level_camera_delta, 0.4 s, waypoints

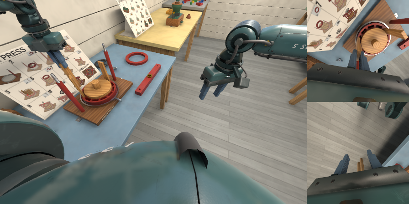R 219 321 299, 0 100 0, -97 0 -26, 54. L -397 276 436, 1 100 -1, 100 -1 9, 9. Base. Head 14 51. Camera 1220, 0 77 63, 100 0 0

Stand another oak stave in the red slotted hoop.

R500500500 L507519507501500500491 B500500501 E500500
